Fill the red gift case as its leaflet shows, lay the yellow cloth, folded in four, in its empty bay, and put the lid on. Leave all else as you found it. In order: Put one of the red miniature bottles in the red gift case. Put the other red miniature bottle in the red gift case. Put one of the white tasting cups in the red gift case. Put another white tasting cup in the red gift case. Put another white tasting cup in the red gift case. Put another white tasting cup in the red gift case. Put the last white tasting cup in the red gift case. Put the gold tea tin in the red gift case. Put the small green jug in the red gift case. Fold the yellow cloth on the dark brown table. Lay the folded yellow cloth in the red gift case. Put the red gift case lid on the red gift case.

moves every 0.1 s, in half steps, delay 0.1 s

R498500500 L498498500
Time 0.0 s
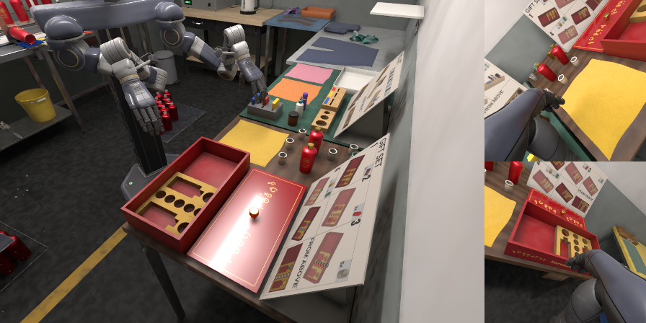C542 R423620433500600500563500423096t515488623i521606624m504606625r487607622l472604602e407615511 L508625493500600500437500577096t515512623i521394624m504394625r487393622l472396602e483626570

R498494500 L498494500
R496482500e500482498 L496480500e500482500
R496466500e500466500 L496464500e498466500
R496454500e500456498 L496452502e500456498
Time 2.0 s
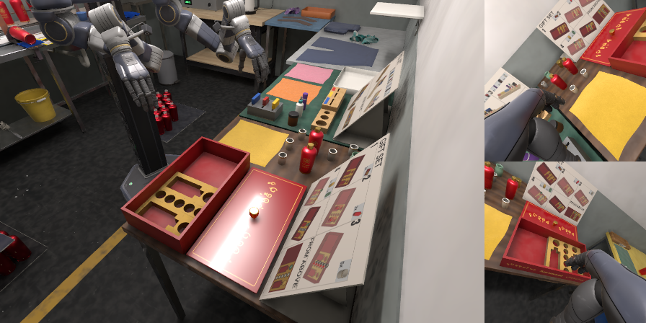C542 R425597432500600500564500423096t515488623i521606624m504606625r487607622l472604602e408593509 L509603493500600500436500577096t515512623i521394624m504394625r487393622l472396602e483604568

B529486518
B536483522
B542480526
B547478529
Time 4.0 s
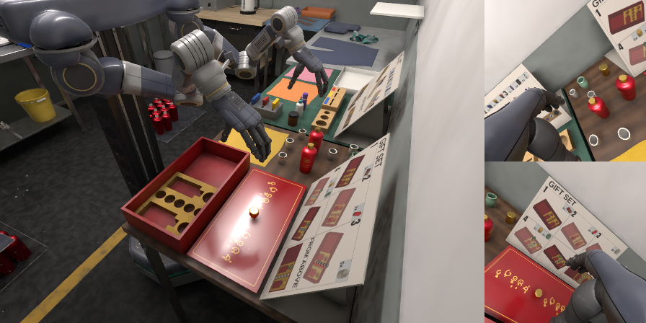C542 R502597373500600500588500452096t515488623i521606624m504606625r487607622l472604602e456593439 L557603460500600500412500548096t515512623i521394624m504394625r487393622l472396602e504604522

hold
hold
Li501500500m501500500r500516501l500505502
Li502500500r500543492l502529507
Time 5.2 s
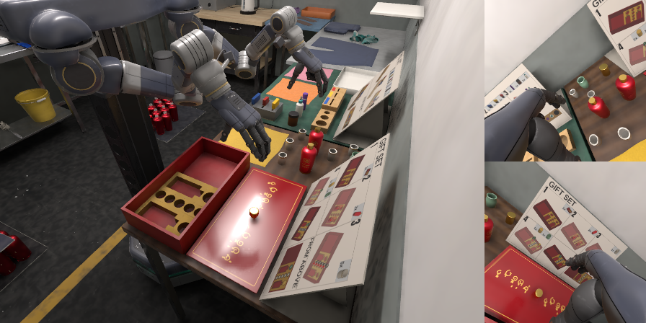C542 R501597373500600500588500452096t515488623i521606624m504606625r487607622l472604602e456593439 L557603460500600500412500548096t515512623i523394624m506394625r490460568l479461561e504604522

Ri502500500r500456492l502471507 Lr500500499
Ri502500500m502500500r502439465l506443491
Rr503454448l507443463
Rl504469455 Ll500499500
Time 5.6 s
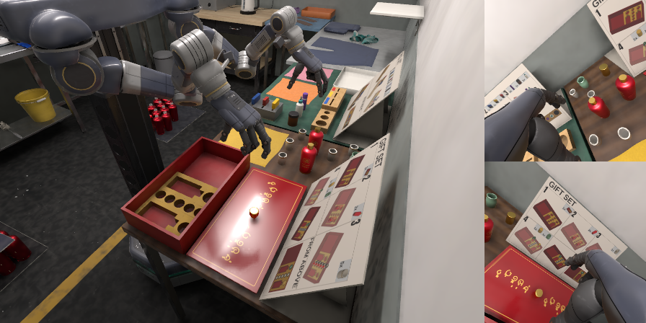C542 R501597373500600500588500452096t515488623i523605624m506606625r489542588l478545592e456593439 L557603460500600500412500548096t515512623i523394624m506394625r490460566l478462560e504604522

Rl500493469
Rl500500490
Rr500501496l501501495
R498498498r500501496
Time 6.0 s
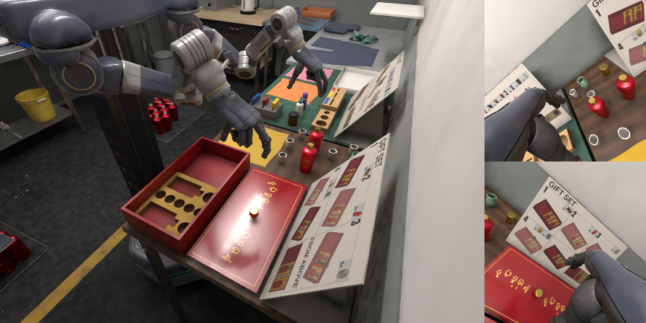C542 R501597373500600500588500452096t515488623i523606624m506606625r490539569l479538562e456593439 L557603460500600500412500548096t515512623i523394624m506394625r490460566l478461560e504604522

R502494496500498498500r500500498l501500498
R506488492498498496500r500500499e507502488
R511484485496496492500e509506482
R517478481494494490500e511506476
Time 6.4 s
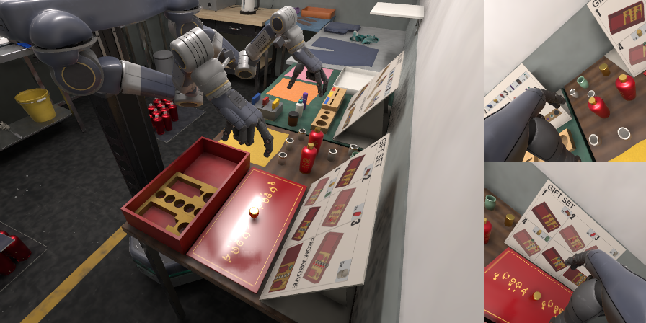C542 R503595371503600498589497454096t515488623i523606624m506606625r490540566l479539560e458593436 L557603460500600500412500548096t515512623i523394624m506394625r490460566l478461560e504604522

R521472477491494488500l500501500e515504469
R523466473491492486500e518506463
R527460469489490486500e520506455
R529456465487490485500e520504447
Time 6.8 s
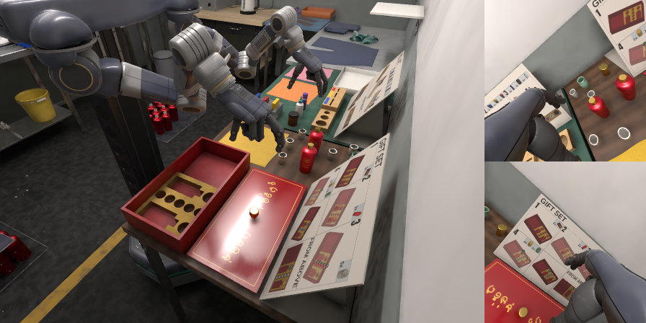C542 R509589366511599493590487459096t515488623i523606624m506606625r490540566l479539559e460594431 L557603460500600500412500548096t515512623i523394624m506394625r490460566l478461560e504604522

R528454463485488485500e518510443
R526452463483486485500e515510435
R526452461481484487500e513512429
R524454461479482487500e509512424
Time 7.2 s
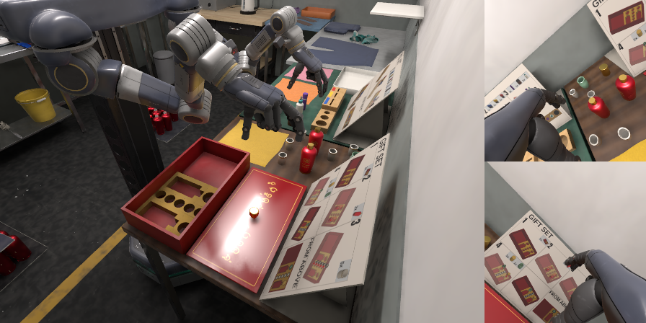C542 R516579358523596483592473470096t515488623i523606624m506606625r490540566l479539560e464596418 L557603460500600500412500548096t515512623i523394624m506394625r490460566l478461560e504604522

R522458461480482489500e505512420
R520464459480480491500e498512414
R516472459478478495500e492512410
R512480459480478499500e486512407
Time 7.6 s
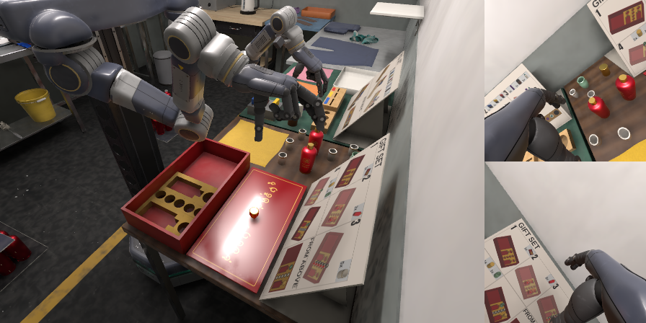C542 R522570349532590472593464490096t515488623i523606624m506606625r490540566l479539560e466598400 L557603460500600500412500548096t515512623i523394624m506394625r490460566l478461560e504604522

R508492460482478501500e478510407
R504504458484478505500e468512407
R498514458484478507500e458512408
R490522456488478509500e452510408
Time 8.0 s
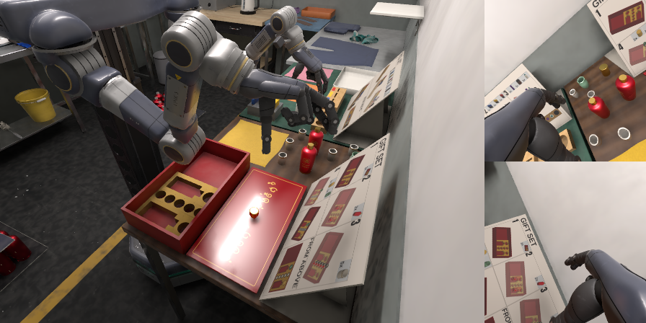C542 R525570338535587464594468513096t515488623i523606624m506606625r490540566l479539560e459601374 L557603460500600500412500548096t515512623i523394624m506394625r490460566l478461560e504604522

R480526453490478510500e446504412
R468526449493480512500e440498414
R458522448493484514500e436492417
R448522444495486514500e431490421
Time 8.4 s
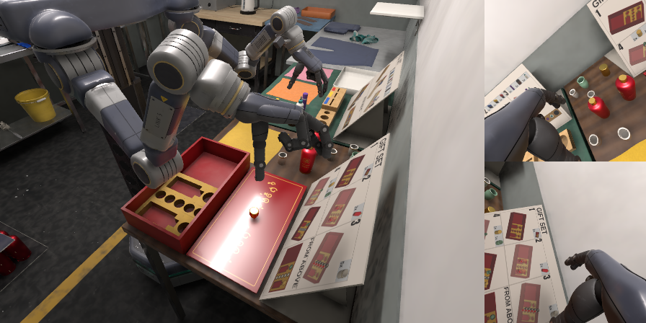C542 R520575329532587463593477527096t515488623i523606624m506606625r490540566l479539560e449601360 L557603460500600500412500548096t515512623i523394624m506394625r490460566l478461560e504604522

R442524444497486516500e425488429
R436530445499488516500e421484435
R428536447501490518500e415486444
R422540451505492518500e414486452
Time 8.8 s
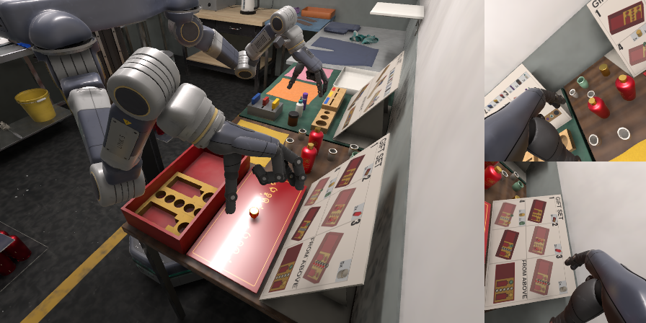C542 R504583315523590464592492537096t515488623i523606624m506606625r490540566l479539560e428598341 L557603460500600500412500548096t515512623i523394624m506394625r490460566l478461560e504604522

R418540455507492518500e412486462
R414542460511494516500e413486470
R412544464513496515500e413486476
R413542468515498513500e417486484
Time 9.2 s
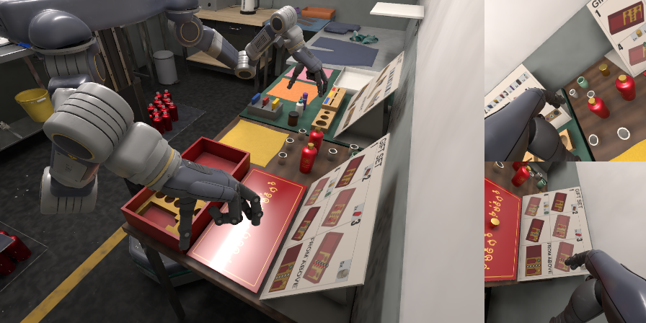C542 R488591307514594470591499541096t515488623i523606624m506606625r490540566l479539560e413596335 L557603460500600500412500548096t515512623i523394624m506394625r490460566l478461560e504604522

R413538474515500511500e421486489
R415536480517502511500e424486495
R417534484516502509500e430486499
R423530487516502507500e436488505
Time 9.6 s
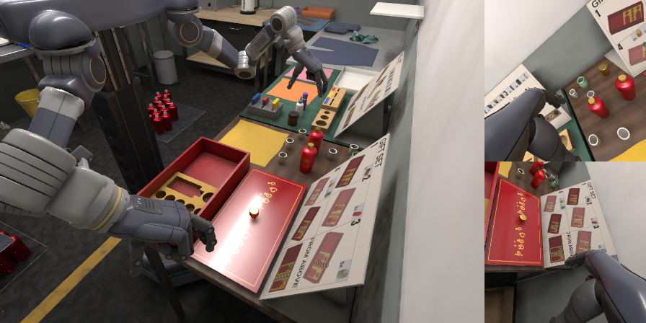C542 R467601301505598483591503541096t515488623i523606624m506606625r490540566l479539560e391593333 L557603460500600500412500548096t515512623i523394624m506394625r490460566l478461560e504604522

R430526491516504505500e444488506
R436522495514504503500e450490508
R442520499512504503500e456494510
R450516500510504504500e462490508
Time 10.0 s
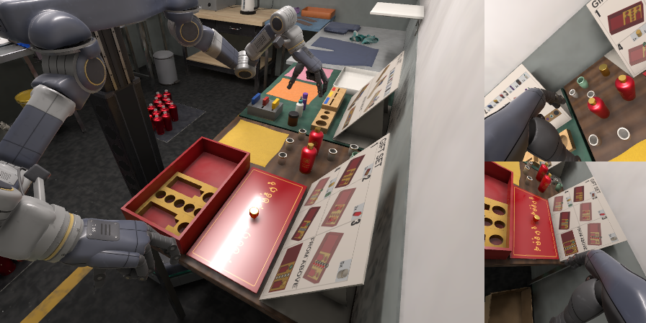C542 R454606299501600492592502539096t515488623i523606624m506606625r490540566l479539560e381591334 L557603460500600500412500548096t515512623i523394624m506394625r490460566l478461560e504604522

R458512500510504502500e470492507
R468508501508502500500e476494507
R476506503506502500500e484496505
R484502503
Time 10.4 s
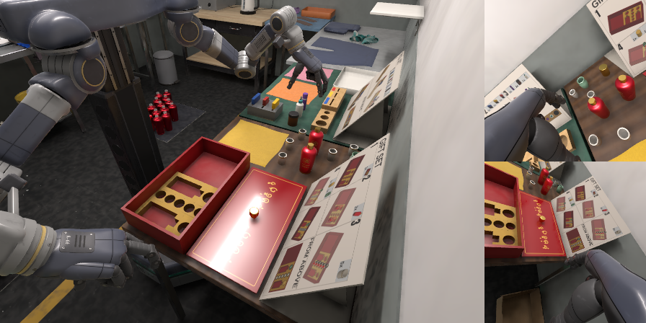C542 R445609300501600499593500537096t515488623i523606624m506606625r490540566l479539560e374590336 L557603460500600500412500548096t515512623i523394624m506394625r490460566l478461560e504604522

hold
hold
hold
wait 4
L494506490504506494500t500495501i500509501m500506500
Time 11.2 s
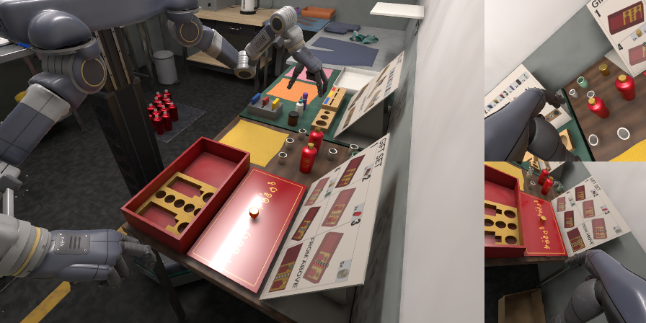C542 R444610300500600500593500536096t515488623i523606624m506606625r490540566l479539560e372590337 L557603460500600500412500548096t515512623i523394624m506394625r490460566l478461560e504604522

L489512476507514488500t500488501i500515501m500512500
L485516467511518481500t500488501i501513500m500512500
L480520461513520479500t500489500i501504500m500511500
L478522459515522477500t500495500i500503500m500505500
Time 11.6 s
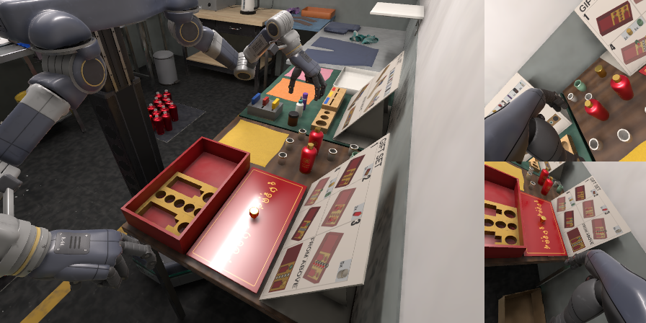C542 R444610300500600500593500536096t515488623i523606624m506606625r490540566l479539560e372590337 L555606454511599506418505557077t515500624i524410625m506406625r490460566l478461560e503607520

L480522459515524477500t500497500i500503500m500501500
L480522459515524477500t500490500i499507500m500504500r500499498l501500499
L480524459515524477500t500495500i500501500m500502500r500499500l501500500e496506494
L480524459513522477500t500501500i500498500e498506496
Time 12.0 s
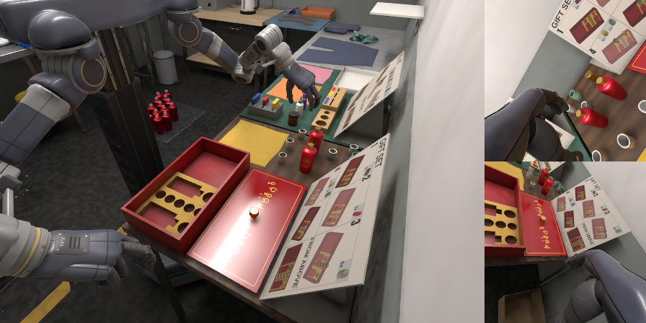C542 R444610300500600500593500536096t515488623i523606624m506606625r490540566l479539560e372590337 L552611445529595515431510571064t515492624i523414625m506411625r490460565l479461559e502609518

L480522459513522477500r500500501
L480522461515524477500
R500496502 L480524461515524477500
L480524461513522477500
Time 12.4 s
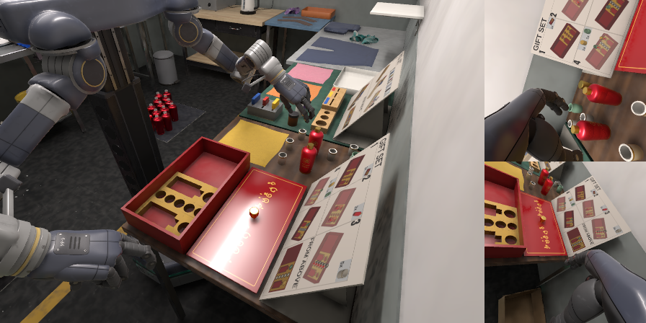C542 R444610299500600500593500536096t515488623i523606624m506606625r490540566l479539560e372590336 L548616435548586518447512584068t515495624i524411625m506412625r490460566l479461560e501610517

L480524461513522477500
L480524461515524477500
L480524461515524479500
L482524463513524479500
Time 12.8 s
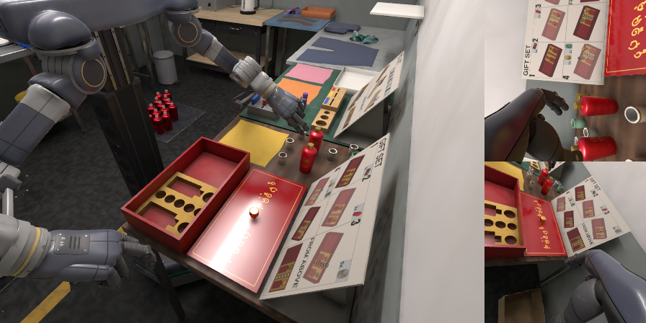C542 R444609299500600500593500536096t515488623i523606624m506606625r490540566l479539560e373590336 L545621426565574517464509593068t515495624i524411625m506412625r490460566l479461560e502611514

L484526463513522477500e508494492
L486530463513522477500
L493536466513522479500
L503544478509518484500
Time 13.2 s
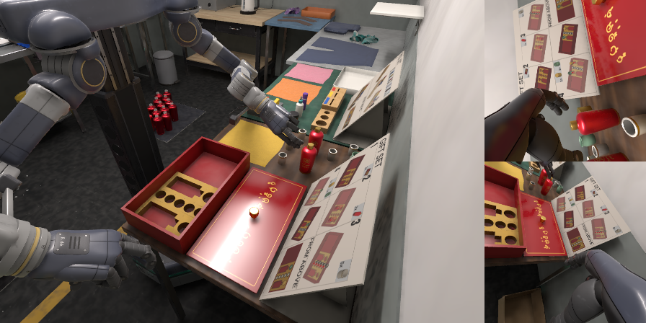C542 R444609299500600500593500536096t515488623i523606624m506606625r490540566l479539560e373590336 L543626418577562513480504598068t515495624i524411625m506412625r490460566l479461560e503611513

L514544489506510490500
L512526497502504496500
L504508500500502500500
hold
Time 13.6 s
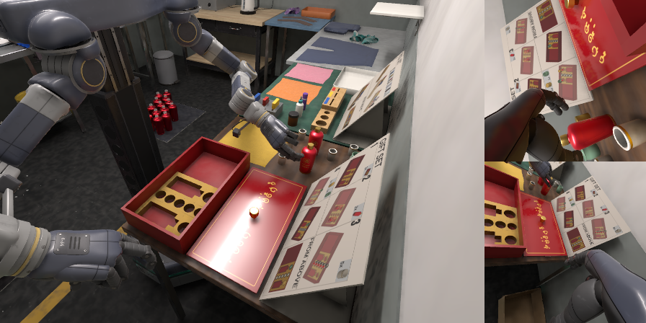C542 R444609299500600500593500536096t515488623i523606624m506606625r490540566l479539560e373590336 L545634414584554509489500599068t515495624i524411625m506412625r490460566l479461560e502611513

hold
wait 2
L500498504
L500496506
hold
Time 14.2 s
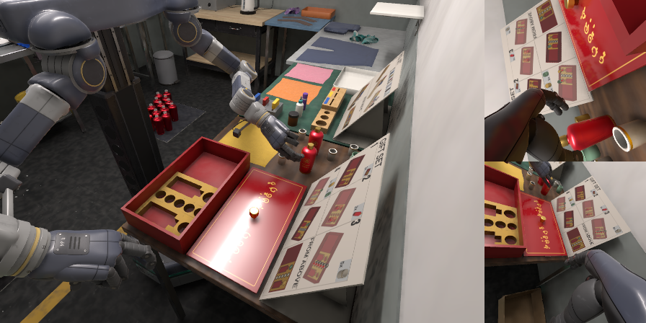C542 R444609299500600500593500536096t515488623i523606624m506606625r490540566l479539560e373590336 L545634414583555509489500599068t515495624i524411625m506412625r490460566l479461560e502611513

hold
hold
L516510501
L532522503
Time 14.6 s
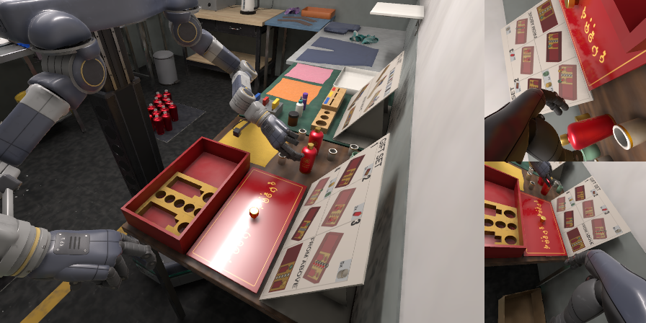C542 R444609299500600500593500536096t515488623i523606624m506606625r490540566l479539560e373590336 L546635414583555509489500599068t515495624i524411625m506412625r490460566l479461560e502611513

L538526504
L538524506t500496500i500504500m500504500
L532520507t500491500r500500499
R498498504 L522514505t500497500r499500500
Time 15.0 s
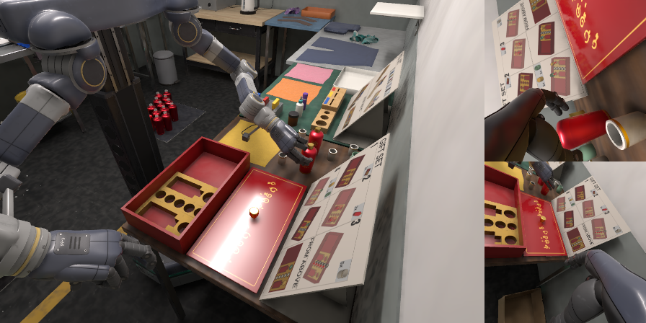C542 R444609299500600500593500536096t515488623i523606624m506606625r490540566l479539560e373590336 L554640415583555509489500599062t515491624i524414625m506415625r490460566l479461560e502611514

L512506503t500491499i500505500m500505499r500500499l500500499
Lt500502500i500501500m500501500r500500501l500501500
Lm500499500
Lt500497500i500504500m500504500
Lt500495500m500505500
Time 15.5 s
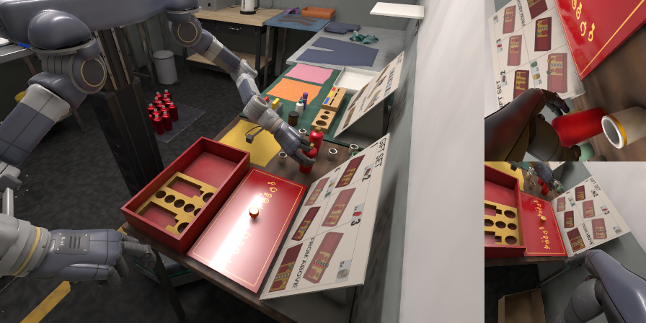C542 R444609300500600500593500536096t515488623i523606624m506606625r490540566l479539560e372590337 L556641415583555509489500599058t515489624i524416625m506417625r490460566l479461559e502611514

Li500505500r500500499
Lt500501500i500505500m500505500
Lt500501500i500505500
Li500505500m500499500
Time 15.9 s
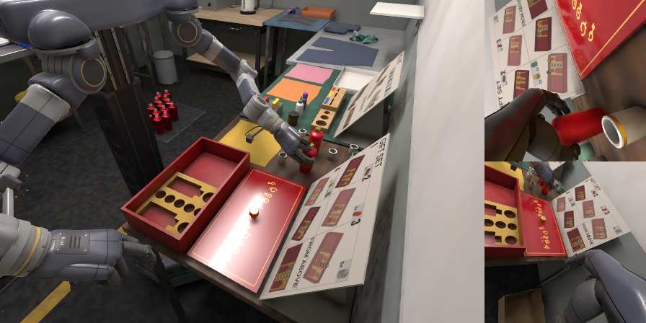C542 R444609300500600500593500536096t515488623i523606624m506606625r490540566l479539560e372590337 L556641415583555509489500599049t515486624i524423625m506422625r490460566l479462560e502611514

Lt500492500i500502500m500502500l500499500
Lt501477496i499508498m500509497r500500498l500499498
Lt503464491i499514497m500516495r500500497l501500497
Lt503463489i498518496m500517495r500500497l501500497
Lt503463488i498520495m500519494r500500497l501500497
